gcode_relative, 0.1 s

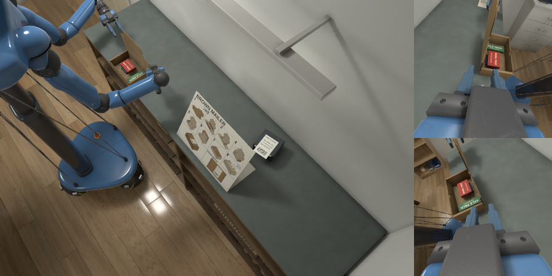R 515 -170 145, 13 80 -59, 97 -22 -9, 26. L 515 175 150, 0 -85 -53, -100 -2 3, 41. Base. Camera 81 -1274 1574, 26 37 -89, 79 -61 -2

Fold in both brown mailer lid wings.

T1 G91 G1 X2.8 Y0.3 Z1.4 A1.1 B-1.3 C4.1 S25.8
T2 G91 G1 X0.0 Y0.0 Z0.0 A0.0 B0.0 C0.0 S37.6
